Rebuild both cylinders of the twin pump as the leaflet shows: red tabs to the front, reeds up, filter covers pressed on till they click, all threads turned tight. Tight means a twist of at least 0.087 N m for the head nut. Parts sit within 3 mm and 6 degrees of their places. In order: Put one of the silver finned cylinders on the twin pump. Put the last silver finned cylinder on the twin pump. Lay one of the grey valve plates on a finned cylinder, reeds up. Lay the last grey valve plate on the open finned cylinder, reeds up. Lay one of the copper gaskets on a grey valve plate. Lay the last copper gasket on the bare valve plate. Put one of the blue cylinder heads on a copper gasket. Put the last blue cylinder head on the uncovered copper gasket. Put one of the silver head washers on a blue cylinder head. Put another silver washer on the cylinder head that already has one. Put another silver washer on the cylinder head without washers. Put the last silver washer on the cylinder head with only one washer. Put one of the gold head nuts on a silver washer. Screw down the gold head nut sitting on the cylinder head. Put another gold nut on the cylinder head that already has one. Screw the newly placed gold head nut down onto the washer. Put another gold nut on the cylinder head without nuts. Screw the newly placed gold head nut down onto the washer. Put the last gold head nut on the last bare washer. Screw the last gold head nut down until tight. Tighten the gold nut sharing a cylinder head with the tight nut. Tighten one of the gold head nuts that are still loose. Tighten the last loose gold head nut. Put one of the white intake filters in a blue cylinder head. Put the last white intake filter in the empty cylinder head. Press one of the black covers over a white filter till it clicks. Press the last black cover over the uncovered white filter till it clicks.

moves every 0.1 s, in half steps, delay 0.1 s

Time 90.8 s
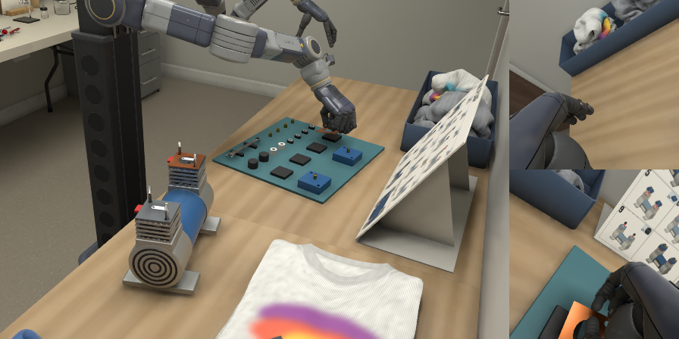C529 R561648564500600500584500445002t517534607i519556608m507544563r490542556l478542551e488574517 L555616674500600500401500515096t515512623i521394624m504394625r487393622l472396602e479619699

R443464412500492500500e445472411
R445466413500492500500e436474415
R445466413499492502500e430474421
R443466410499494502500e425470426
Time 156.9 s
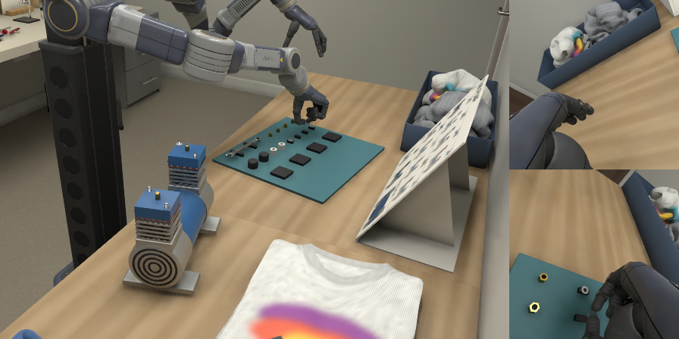C529 R544651582501600500580500560000t517535606i519556608m506544568r490541561l478540555e480580503 L543616645500600500401500516096t515512623i521394624m504394625r487393622l472396602e467619671

R471466453
R461458430e474472425
R452458417e463466414
R450456410e451472410
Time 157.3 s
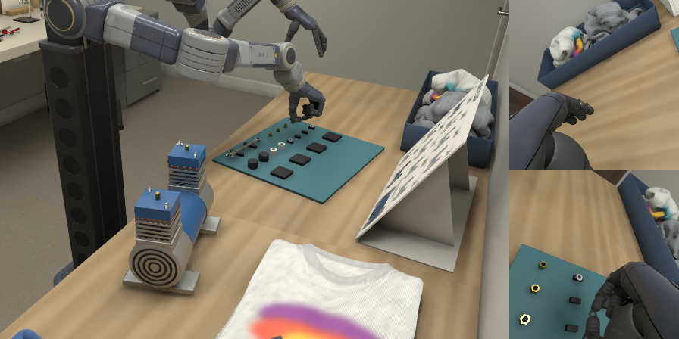C529 R537643568501600500580499560000t517535606i519556608m506544568r490541561l478540555e474575487 L543616645500600500401500516096t515512623i521394624m504394625r487393622l472396602e467619671

R450458410e444476415
R450458410e440472422
R448458407e433470426
R448456407e422472427
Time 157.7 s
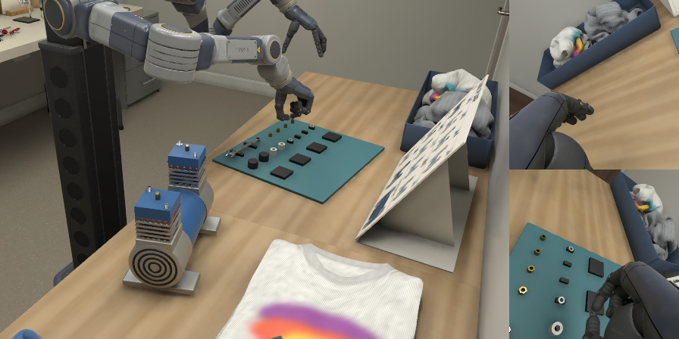C529 R527635551501600500580499560000t517535606i519556608m506544568r490541561l478540555e460569469 L543616645500600500401500516096t515512623i521394624m504394625r487393622l472396602e467619671

R448456409501500502500e418476435
R448458409e414478444 Le502500501
R450458410e410482451
R450456410499500502500e408486459
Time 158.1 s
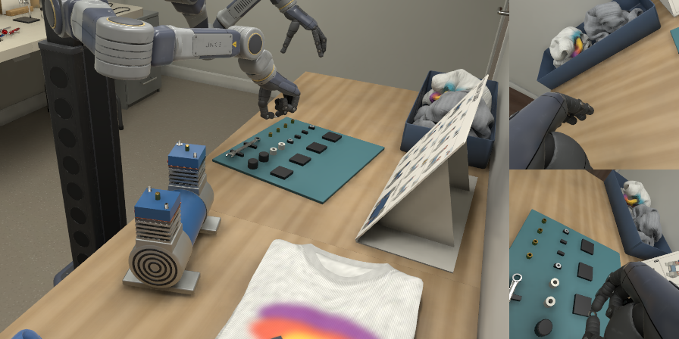C529 R516625531501600500580499560000t517535606i519556608m506544568r490541561l478540555e441564456 L543616645500600500401500516096t515512623i521394624m504394625r487393622l472396602e467619671

R450458408e404492466
R450458408e405494475
R450458410499500502500e406500481
R450460408e404500487
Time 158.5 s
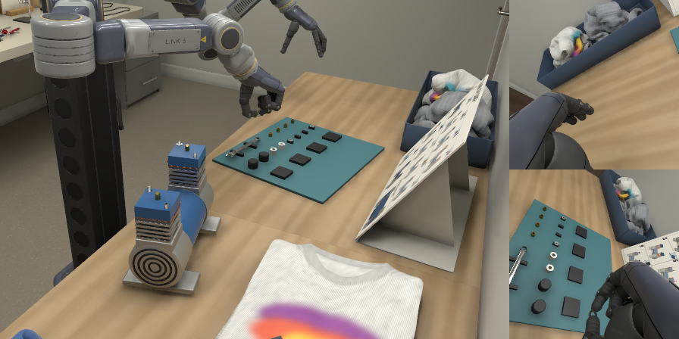C529 R504615509501600500580500560000t517535606i519556608m506544568r490541561l478540555e419562450 L543616645500600500401500516096t515512623i521394624m504394625r487393622l472396602e467619671

R448466407e410506495
R447472405e415514500
R447480403e420516504
R447492403e425518509
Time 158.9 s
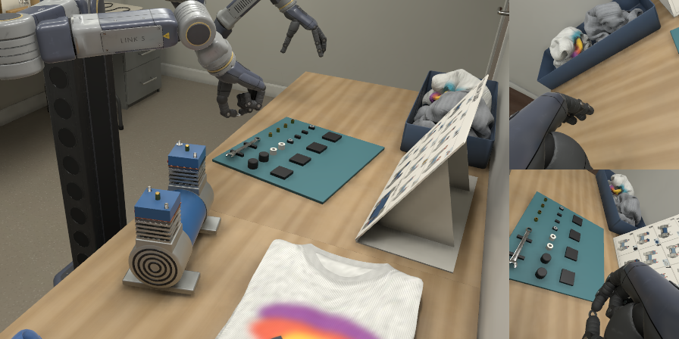C529 R494609491501600500580500560000t517535606i519556608m506544568r490541561l478540555e399565450 L543616645500600500401500516096t515512623i521394624m504394625r487393622l472396602e467619670

R447502403e435518512
R449508404499502502500e443524514
R450514410e457524513
R460518431e470516511
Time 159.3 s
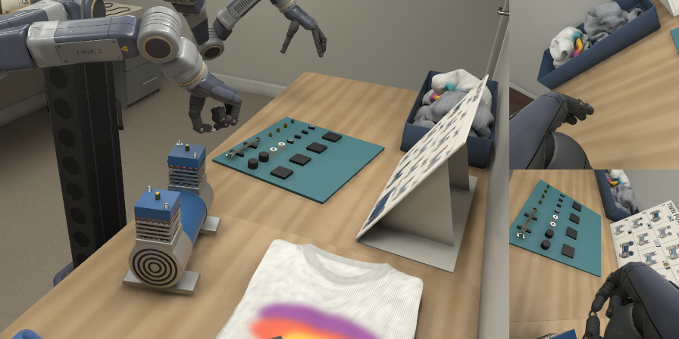C529 R482611467500600500581500559000t517535606i519556608m506544568r490541561l478540555e386570453 L543616645500600500401500516096t515512623i521394624m504394625r487393622l472396602e467619671

R473520453e484510506
R487512478500500500500
R495504495
hold
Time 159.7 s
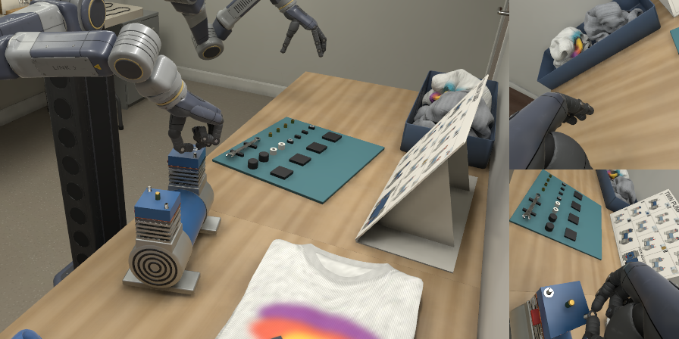C529 R478614461500600500581499559000t517535606i519556608m506544568r490541561l478540555e384572454 L543616645500600500401500516096t515512623i521394624m504394625r487393622l472396602e467619671

hold
hold
hold
R499498502
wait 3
R497506503
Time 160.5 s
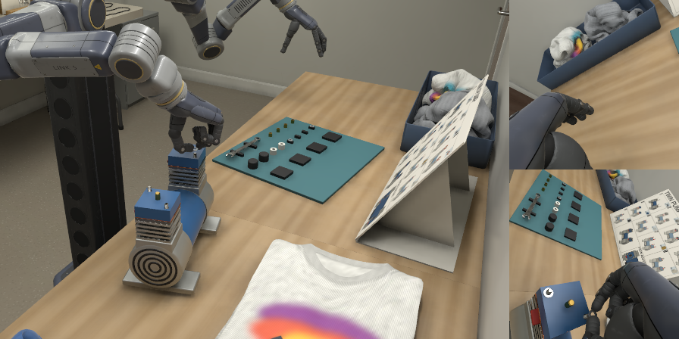C529 R479613461500600500581500559000t517535606i519556608m506544568r490541561l478540555e384572454 L543616645500600500401500516096t515512623i521394624m504394625r487393622l472396602e467619671

R497510503
R499510502
R499510502
hold
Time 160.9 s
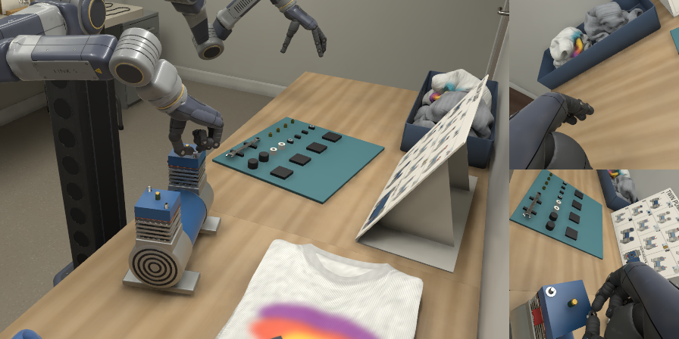C529 R479616461500600500581500559000t517535606i519556608m506544568r490541561l478540555e384573454 L543616645500600500401500516096t515512623i521394624m504394625r487393622l472396602e467619671

hold
hold
R498504501
R498508499
R498506499
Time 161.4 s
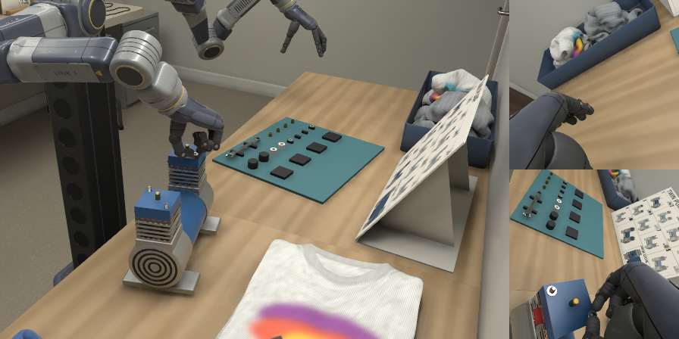C529 R479617461500600500581500559000t517535606i519556608m506544568r490541561l478540555e384574454 L543616645500600500401500516096t515512623i521394624m504394625r487393622l472396602e467619671

hold
hold
Rt501501500i500499500
Rt500500499i500500501
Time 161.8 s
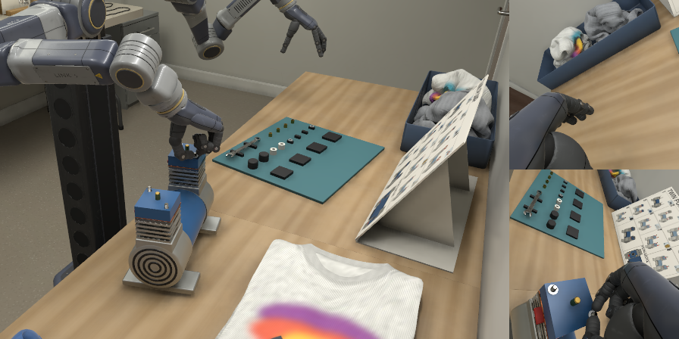C529 R479617461500600500581500559000t517535606i519556607m506544568r490541561l478540555e384574454 L543616645500600500401500516096t515512623i521394624m504394625r487393622l472396602e467619671

Rt500498500i500502500
Rt500497500i500503500
Rt500496500i499504500
Rt500498500
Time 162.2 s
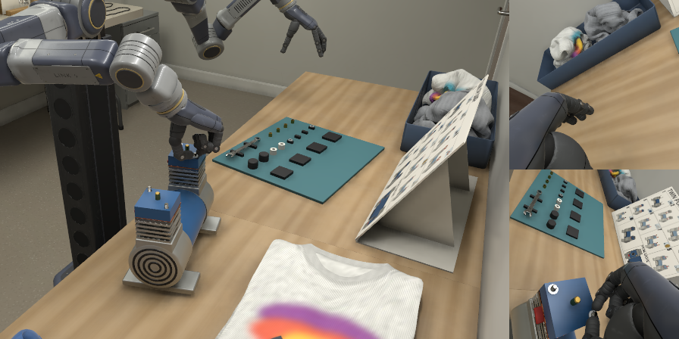C529 R478617461500600500581500559003t517532606i519557606m506544568r490541561l478540555e384574454 L543616645500600500401500516096t515512623i521394624m504394625r487393622l472396602e467619671

Ri499503501
Ri500503501
R502486507
R506462516
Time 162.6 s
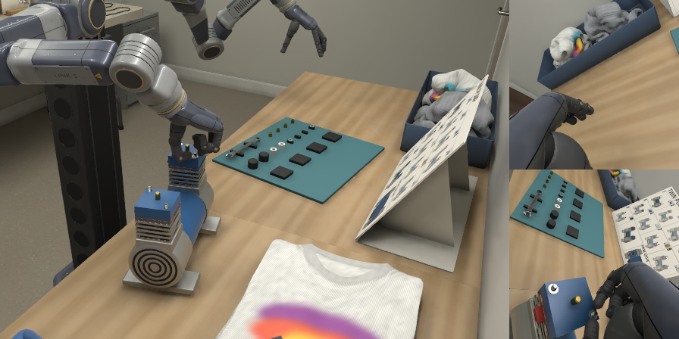C529 R479616462500600500581500559007t517531606i518561607m506544568r490541561l478540555e384574454 L543616645500600500401500516096t515512623i521394624m504394625r487393622l472396602e467619671

R519456538i499502500m500500502r500500502l500500501e515466491
R535470571m500500504l500500502
R548484591m500500505
R553494597m500500502r500500502l500500502e560480485
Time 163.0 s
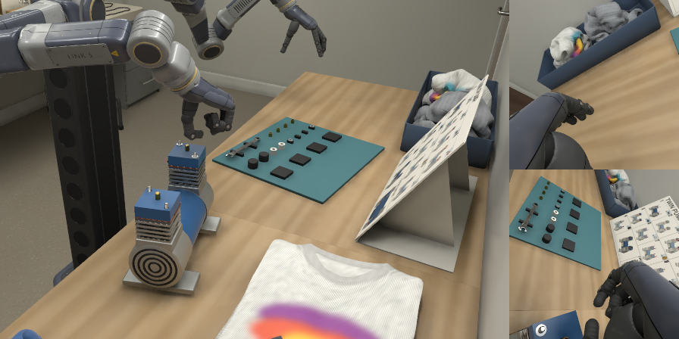C529 R486610475500600500581500559008t517531606i518563607m506544572r490541563l478540557e391568452 L543616645500600500401500516096t515512623i521394624m504394625r487393622l472396602e467619671

R552502599m500500502r500500502e566474486
R550508598r500500502e575482489
R549512596r500500502l501500501e582484495
R549518596m500500501e589486499 Le504502501
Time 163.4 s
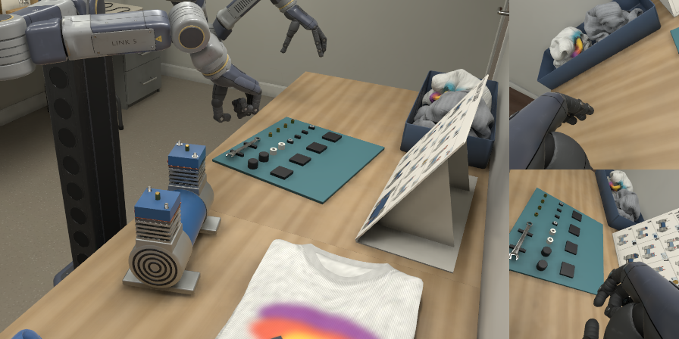C529 R499612499499600500581500559008t517531606i518563607m506543574r490541565l478540559e407563449 L543616645500600500401500516096t515512623i521394624m504394625r487393622l472396602e467619671

R549524596r500499501e592492504
R549528594501498498500e596492511
R548532591e600498520
R548532591e602502529
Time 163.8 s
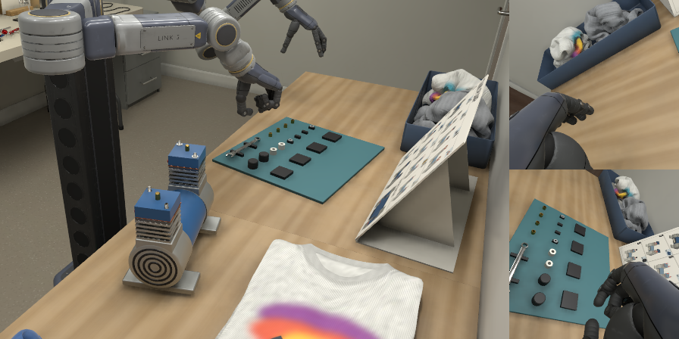C529 R509617517500600500580500560008t517531606i518563607m506543574r490540566l479540559e429561452 L543616645500600500401500516096t515512623i521394624m504394625r487393622l472396602e467619670

R550532592e602502537
R550532592e601506548
R548532591e594512552
R549532590e591516562
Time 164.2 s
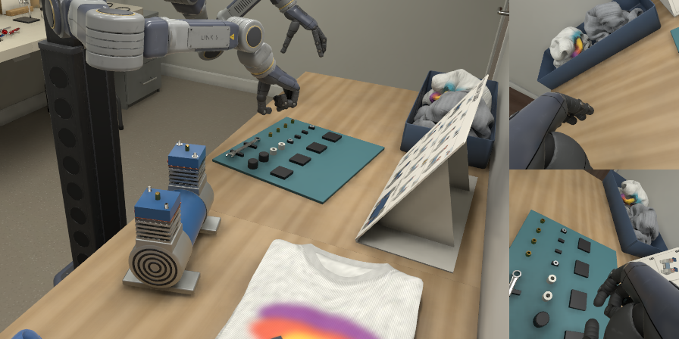C529 R520625538499600500580500560008t517531606i518563607m506543574r490540566l479540559e451562462 L543616645500600500401500516096t515512623i521394624m504394625r487393622l472396602e467619671

R549532590e584518566
R548534591e578522571
R549534590e572524579
R549534590e565526583
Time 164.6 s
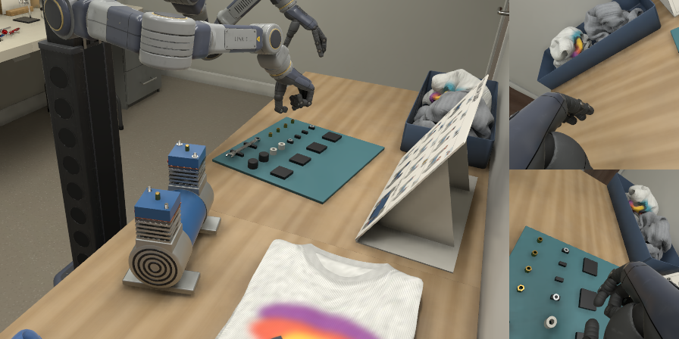C529 R532632558499600500580500560008t517531606i518563607m506543574r490540566l479540559e468566478 L543616645500600500401500516096t515512623i521394624m504394625r487393622l472396602e467619671

R549532590e557528588 Le499498498
R549532590e548530591
R547534587e541528596
R547536587501498498500e535528602
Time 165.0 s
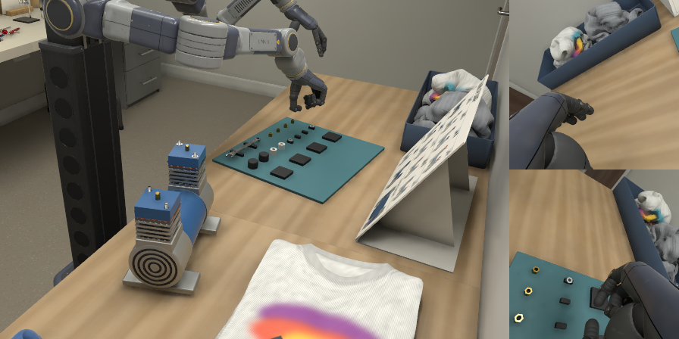C529 R543639578499600500580501560008t517531606i518563607m506543574r490540566l479540559e479572498 L543616645500600500401500516096t515512623i521394624m504394625r487393622l472396602e467619670

R543532573
R530532551
R516526527
hold
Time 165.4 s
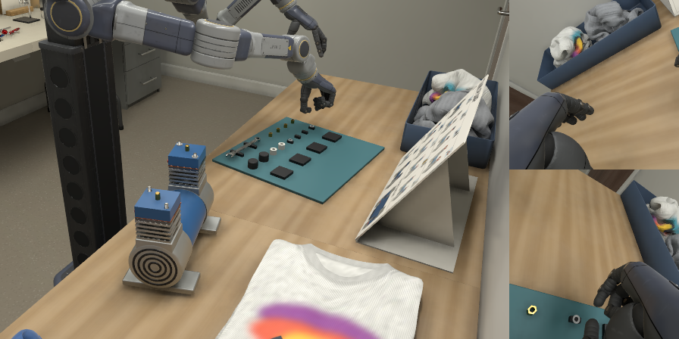C529 R550646591499600500579500561008t517531606i518563607m506543574r490540566l479540559e483578514 L543616645500600500401500516096t515512623i521394624m504394625r487393622l472396602e467619671

hold
hold
hold
hold
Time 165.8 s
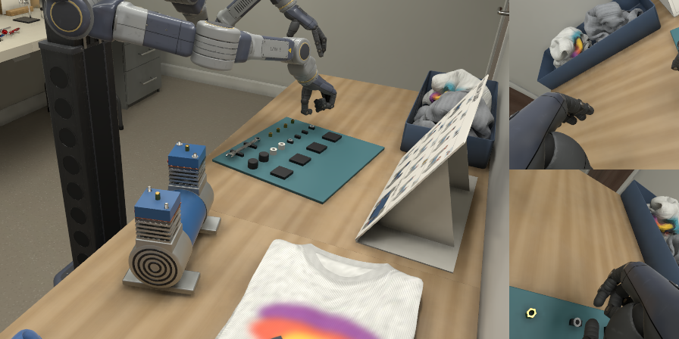C529 R550647591500600500580500561008t517531606i518563607m506543574r490540566l479540559e483578514 L543616645500600500401500516096t515512623i521394624m504394625r487393622l472396602e467619671

hold
hold
R497498497
hold
hold
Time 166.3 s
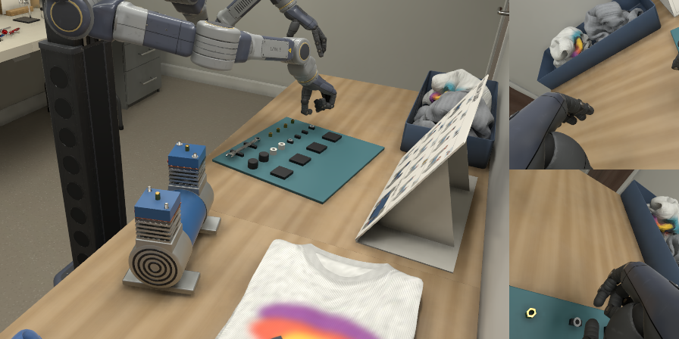C529 R550647591500600500580500561008t517531606i518563607m506543574r490540566l479540559e483578513 L543616645500600500401500516096t515512623i521394624m504394625r487393622l472396602e467619671

hold
R498522499
R496544499
R496548499
R497538497
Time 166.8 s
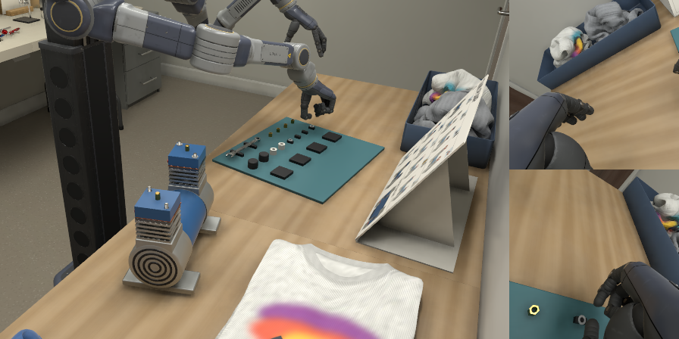C529 R550653591500600500580500561008t517531606i518563607m506543574r490540566l479540559e482582515 L543616645500600500401500516096t515512623i521394624m504394625r487393622l472396602e467619671

R497522497
hold
R498500499
hold
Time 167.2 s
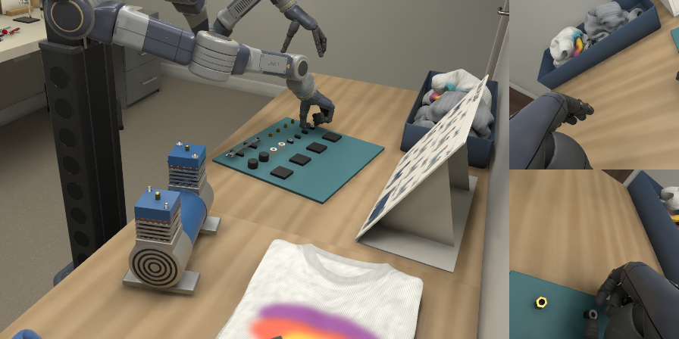C529 R550657590500600500580500561008t517531606i518563607m506543574r490540566l479540559e482584515 L543616645500600500401500516096t515512623i521394624m504394625r487393622l472396602e467619671

hold
Rt500504501i500496501
hold
Rt500504500i500495500
Ri501494500
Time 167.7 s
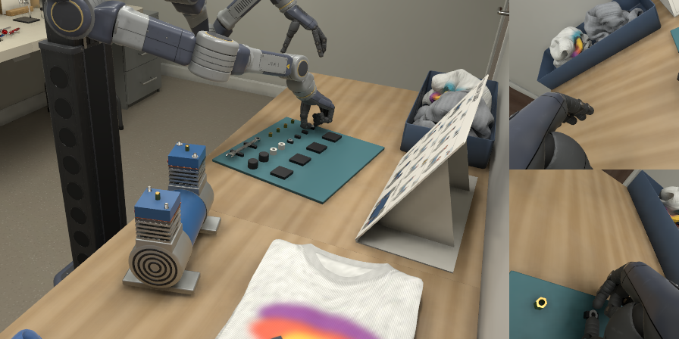C529 R550657591500600500580500561002t517535606i518559608m506543574r490540566l479540559e482584515 L543616645500600500401500516096t515512623i521394624m504394625r487393622l472396602e467619671

Rt500502500i501494500
Rt500497500i501495500
Rt500500499i500499498m500500499
Ri500499498m500500497r500501498l500500498
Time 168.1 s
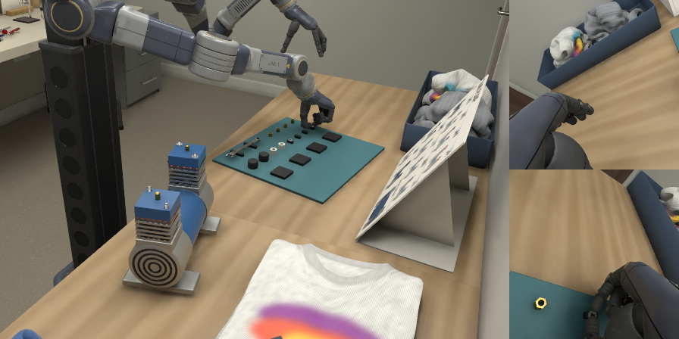C529 R550657591500600500580500561001t517533606i519555609m506543574r490540566l479540559e482584516 L543616645500600500401500516096t515512623i521394624m504394625r487393622l472396602e467619671

Rt501504499i500498498r500500497
Rm500500497r500500497l500500497
Rm500500497r500500497
Rt500502499
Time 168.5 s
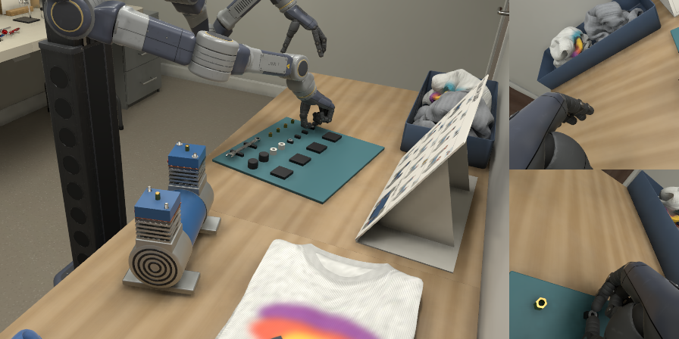C529 R550657591500600500580500561000t517535606i519556608m507543570r490540562l478540556e482584515 L543616645500600500401500516096t515512623i521394624m504394625r487393622l472396602e467619671

Rr500501498
R496498499l501500499
R496490499
R496480499e506484502
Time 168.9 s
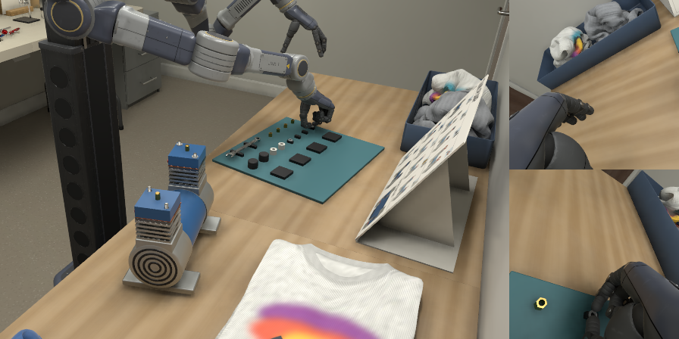C529 R550657591500600500580500561000t517535606i519556608m507543569r490541561l479540555e482584515 L543616645500600500401500516096t515512623i521394624m504394625r487393622l472396602e467619671

R498468499
R498464499
R498476499
hold
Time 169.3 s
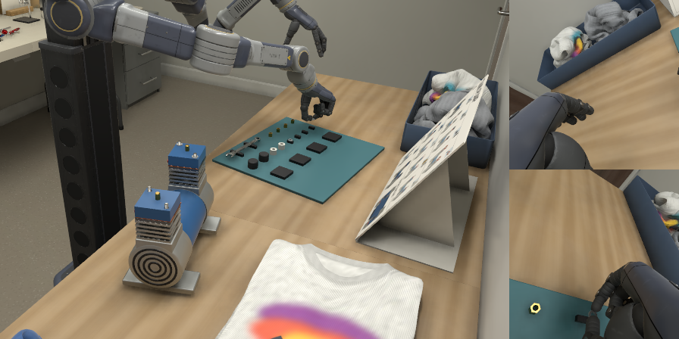C529 R550651591500600500580500560000t517535606i519556608m507543569r490541561l479540555e482580514 L543616645500600500401500516096t515512623i521394624m504394625r487393622l472396602e467619671

R496498499
hold
R495496495
R485486477
R474474456
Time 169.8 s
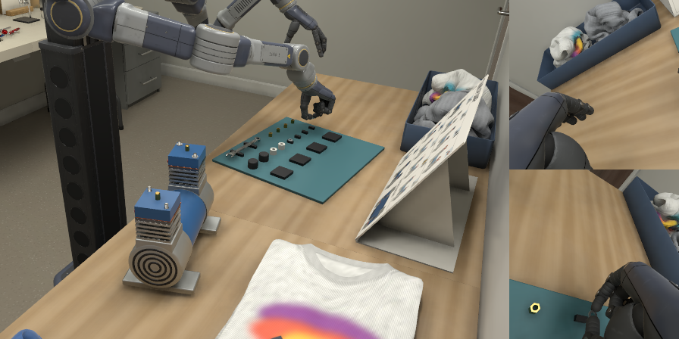C529 R549650589500600500580500561000t517535606i519556608m507543569r490541561l479540555e482579511 L543616645500600500401500516096t515512623i521394624m504394625r487393622l472396602e467619671

R462468432500502500500e486472422
R452466415e477466409
R450466408
R450466408
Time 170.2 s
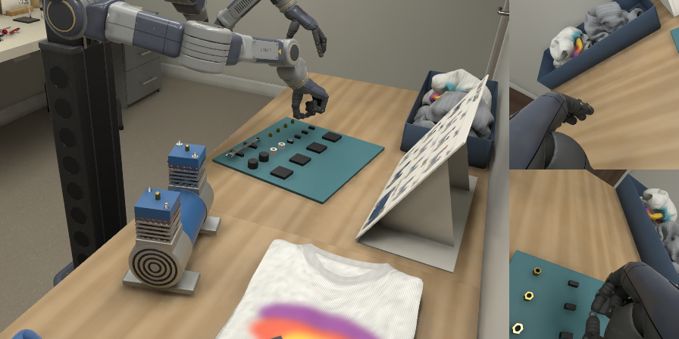C529 R540642572501600500580499560000t517535606i519556608m507543569r490541561l479540555e477573492 L543616645500600500401500516096t515512623i521394624m504394625r487393622l472396602e467619671

R448468409e449480412
R448468409e445476419
R448468409e440472424
R450468408
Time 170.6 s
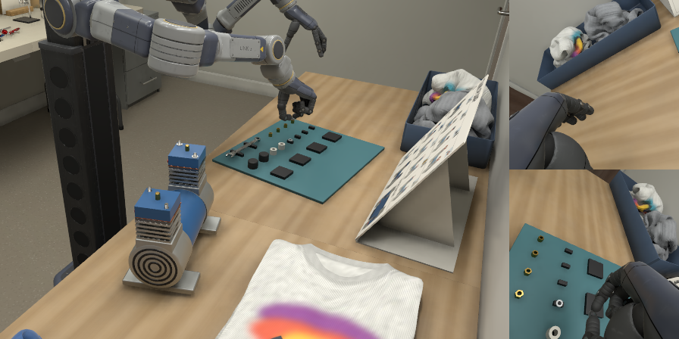C529 R529636552501600500580499560000t517535606i519556608m507543569r490541561l479540555e464568473 L543616645500600500401500516096t515512623i521394624m504394625r487393622l472396602e467620671

R450466408
R450466408e419480439
R450466408e415480446
R448466409499500502500e410484451
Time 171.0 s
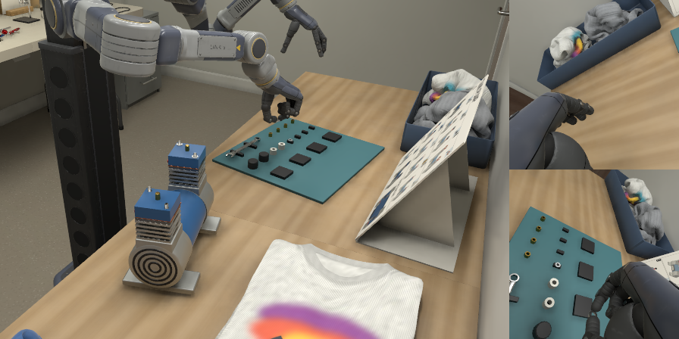C529 R518628532501600500580499560000t517535606i519556608m507543569r490541561l479540555e446563459 L543616645500600500401500516096t515512623i521394624m504394625r487393622l472396602e467619671

R448466409e406492458
R450468410e404492466
R450468408e403498474
R452466409e402500480
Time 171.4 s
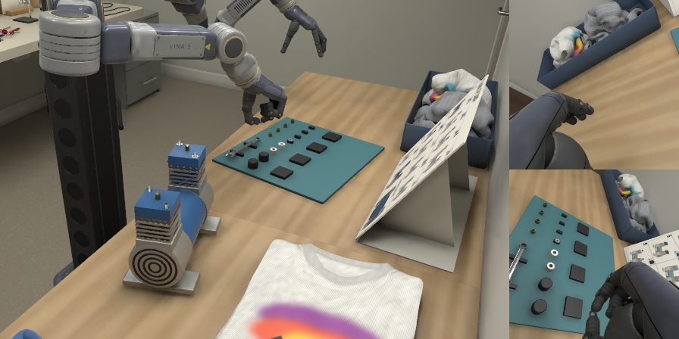C529 R507621512500600500580500560000t517535606i519556608m507543569r490541561l479540555e424562451 L543616645500600500401500516096t515512623i521394624m504394625r487393622l472396602e467619671

R451466410
R450468410
R450468408e419508501
R450468408e428504506
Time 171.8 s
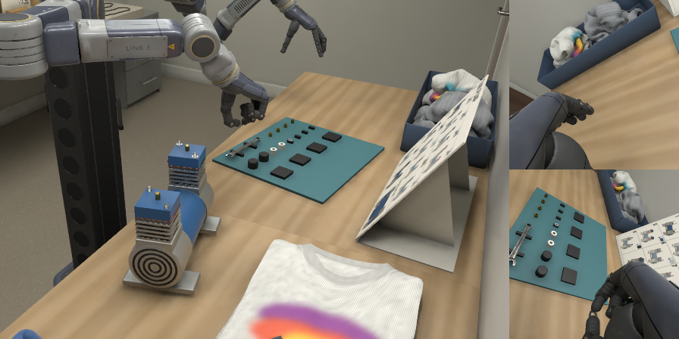C529 R496614492500600500580500560000t517535606i519556608m507543569r490541561l479540555e404564449 L543616645500600500401500516096t515512623i521394624m504394625r487393622l472396602e467619671

R450472410e433506509
R450476408500502500500e441508511
R450482408e447510511
R448488407499500502500e456506511
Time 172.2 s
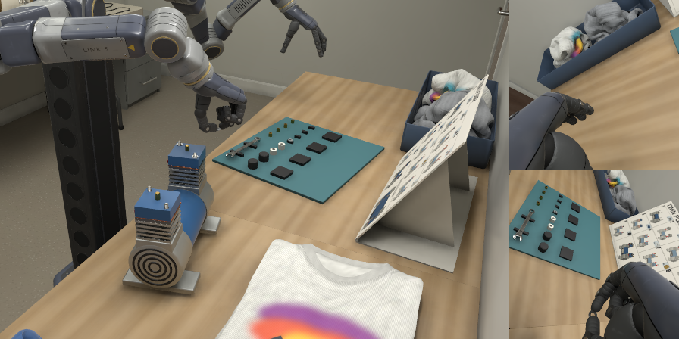C529 R486609472501600500581499559000t517535606i519556608m507543569r490541561l479540555e389565452 L543616645500600500401500516096t515512623i521394624m504394625r487393622l472396602e467619671

R449494406e466506510
R449498406e473508509
R448504407e477510508
R448508407e484508506
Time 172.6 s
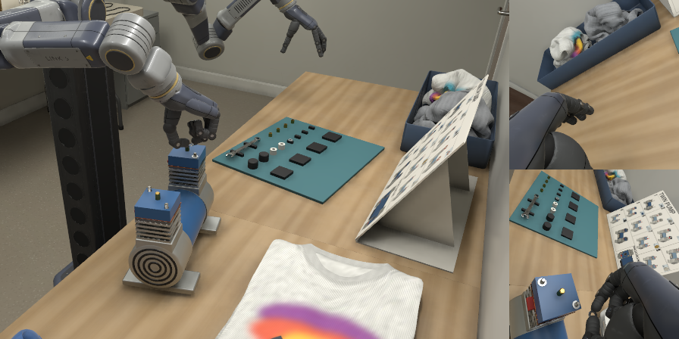C529 R473609448501600500581499559000t517535606i519556608m507543569r490541561l479540555e382568454 L543616645500600500401500516096t515512623i521394624m504394625r487393622l472396602e467619671

R450512408e495510503
R453512413e500504500
R462516434
R474516456
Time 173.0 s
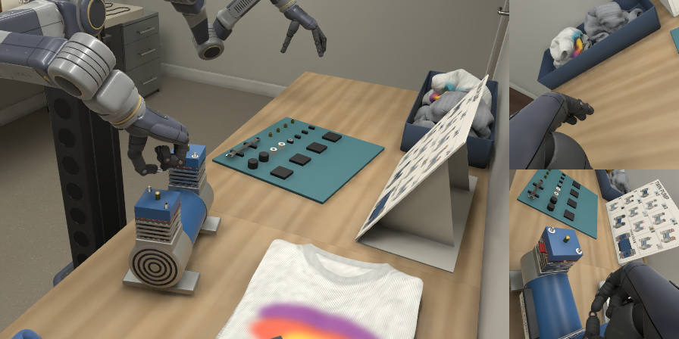C529 R464612433500600501581499559000t517535606i519556608m507543569r490541561l479540555e381570455 L543616644500600500401500516096t515512623i521394624m504394625r487393622l472396602e468620671

R487508480
R495504497
hold
R499498502
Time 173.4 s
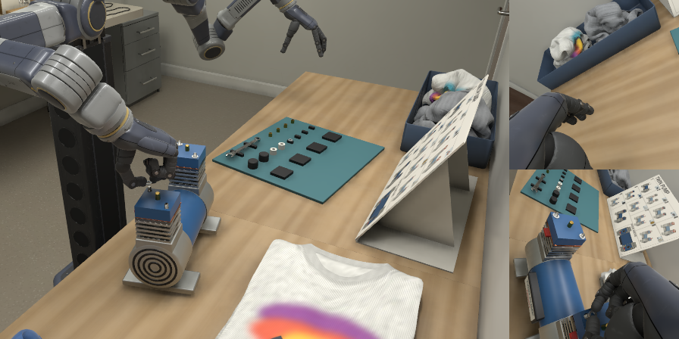C529 R463614430500600500581500559000t517535606i519556608m507543569r490541561l479540555e382570455 L543616645500600500401500516096t515512623i521394624m504394625r487393622l472396602e468620671

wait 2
R499498502
hold
Rt501502500
R499498502
hold
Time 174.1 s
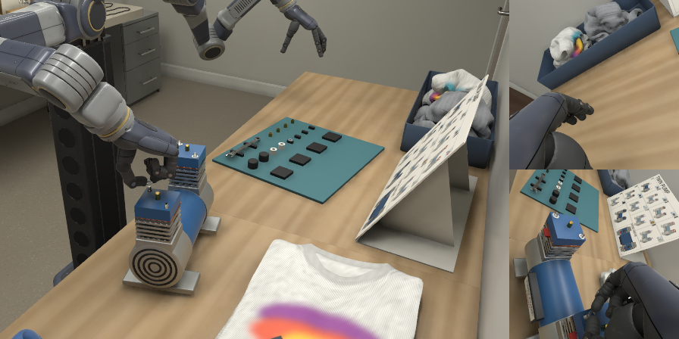C529 R463613430500600500581500559000t518535607i519556608m507543569r490541561l479540555e382570454 L543616645500600500401500516096t515512623i521394624m504394625r487393622l472396602e468620671

hold
R499504502
R499510504
R499512504
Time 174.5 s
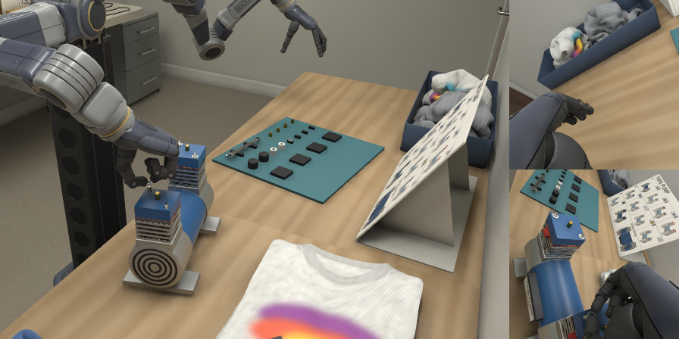C529 R463614430500600500581500559000t518535607i519555608m507543569r490541561l479540555e382571455 L543616645500600500401500516096t515512623i521394624m504394625r487393622l472396602e468620671

R498508501
R498504501
Rt501503498
hold
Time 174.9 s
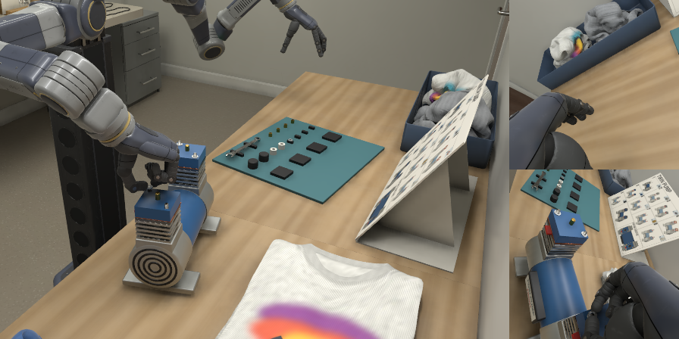C529 R463616430500600500581500559000t518535607i519555608m507543569r490541561l479540555e382572455 L543616645500600500401500516096t515512623i521394624m504394625r487393622l472396602e468620671

hold
R499504502
R499508502
R498506501
